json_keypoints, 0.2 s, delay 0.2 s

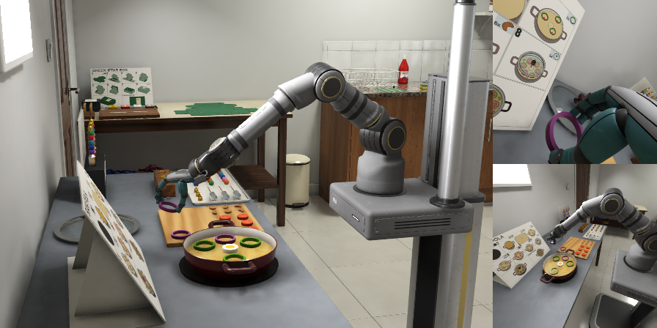R 659 -4 938, 26 -11 -96, 76 -59 27, 48, tips 13 9 104, 18 70 105, 3 69 105. Base. Camera 782 1509 1424, -21 -95 -24, -98 21 0
{"arm": {"points": [627.6, 8.9, 1053.3, 633.0, 16.1, 928.9, 684.3, -24.1, 947.2], "thumb": [13.1, 9.1, 104.4], "index": [18.1, 69.7, 104.9], "middle": [3.1, 69.1, 105.2]}, "base": [0.0, 0.0, 0.000]}

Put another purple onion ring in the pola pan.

{"arm": {"points": [604.8, 118.8, 1039.8, 595.0, 134.6, 918.4, 628.0, 93.7, 921.8], "thumb": [12.9, 19.8, 103.5], "index": [17.9, 62.9, 104.4], "middle": [3.2, 64.3, 104.5]}, "base": [0.0, -0.1, 0.000]}
